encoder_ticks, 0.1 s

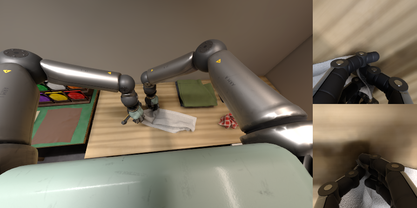R joints 91 -1 -129 78 -54 7 -102, 522 -12 794, 0 -4 -100, 6 -100 4, 2, tips 0 -8 144, 23 -1 146, 0 12 148, -23 5 143. L joints 91 24 -114 116 -68 -9 48, 405 91 862, 0 0 -100, 67 74 0, 0, tips 0 0 141, 23 12 140, 0 -15 150, -23 7 141. Torso joints 771. Base. Head -5 58. Camera 125 -4 1483, 52 -5 -85, -9 -100 0
3084,2041,583,2940,1429,2132,884,2,0,-8,144,23,-1,146,0,12,148,-23,5,143,3087,2323,753,3373,1272,1941,2593,0,0,0,141,23,12,140,0,-15,150,-23,7,141,771,0,0,2048,1992,2709

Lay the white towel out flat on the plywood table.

3100,2073,608,2969,1418,2129,934,0,0,18,128,23,-13,139,0,-7,140,-23,1,141,3087,2324,753,3374,1272,1940,2594,0,0,-18,129,23,13,140,0,10,139,-23,8,141,771,0,0,2048,1992,2709
